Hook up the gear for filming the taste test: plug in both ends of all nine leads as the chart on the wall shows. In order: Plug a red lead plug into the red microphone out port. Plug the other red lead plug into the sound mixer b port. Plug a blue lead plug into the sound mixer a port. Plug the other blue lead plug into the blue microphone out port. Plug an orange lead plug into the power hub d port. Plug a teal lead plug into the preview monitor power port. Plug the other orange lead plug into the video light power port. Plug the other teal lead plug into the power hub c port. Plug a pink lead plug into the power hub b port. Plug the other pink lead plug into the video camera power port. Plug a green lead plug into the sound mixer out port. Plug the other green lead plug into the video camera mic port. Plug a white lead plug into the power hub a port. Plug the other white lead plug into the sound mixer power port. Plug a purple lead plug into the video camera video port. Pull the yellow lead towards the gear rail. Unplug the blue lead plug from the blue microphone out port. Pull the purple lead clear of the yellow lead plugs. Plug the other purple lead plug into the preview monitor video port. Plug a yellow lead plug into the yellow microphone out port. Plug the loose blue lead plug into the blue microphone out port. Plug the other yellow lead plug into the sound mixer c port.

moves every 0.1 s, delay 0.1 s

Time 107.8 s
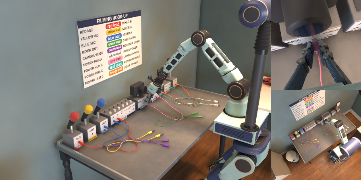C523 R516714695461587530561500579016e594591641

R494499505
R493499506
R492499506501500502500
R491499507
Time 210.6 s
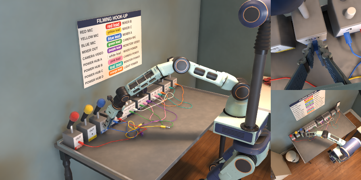C523 R451714614459586530561501579013e559618602

R501501500
R502501498500500499500
R503501497
R504501497
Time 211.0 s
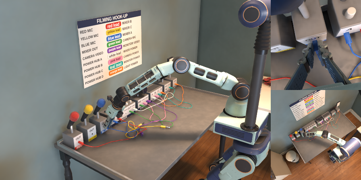C523 R451714614459586531561501579013e559618602

R505501496
R506501495
R507500495
R507500495
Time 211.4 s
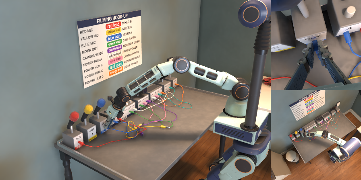C523 R452714614459586531561501579013e559617601

R506500495
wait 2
R504501497
hold
R505501496
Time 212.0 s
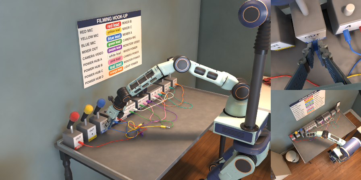C523 R453714613459586531561501579013e560616601

R506500496
R506500495
R506500495
R506500496
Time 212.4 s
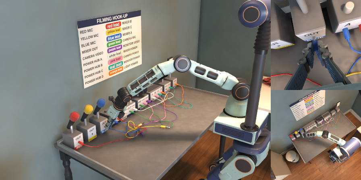C523 R454714612459586530561501579013e560615601

R505501497
R504501497
hold
R500500500
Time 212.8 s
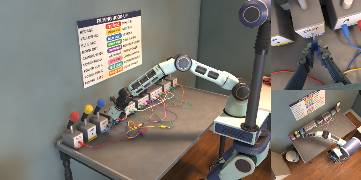C523 R456714611460586530561501579012e560614600

hold
hold
R505500497
R510499493
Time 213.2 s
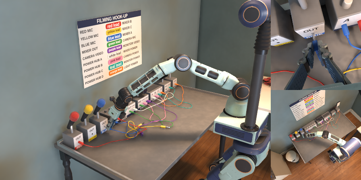C523 R456714610460587530561501579013e561613600

R518493488500498500500
R522485486500495500500
R522477490500491500500
R518472496500488499500
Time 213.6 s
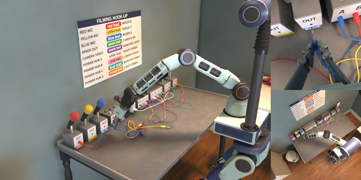C523 R465709605457586527555501584013e567602598

R515470500500486499500
R515470502500484499500
R516472503499483500500
R517474504499482500500
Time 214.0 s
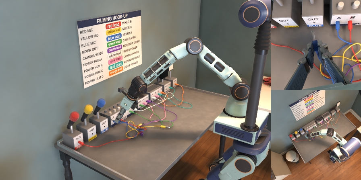C523 R472696606452586517534500594013e578590607

R517476504500481499500
R518478503500480499500
R519481503499479499500
R520482504499479500500e526495540
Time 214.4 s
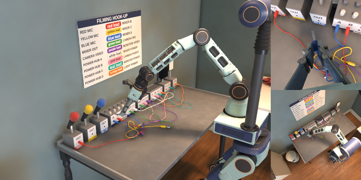C523 R480686607449586503505499600013e590583619

R521484505499479500500
R521484504499479500500
R521486503499478499500
R521488503499478499500
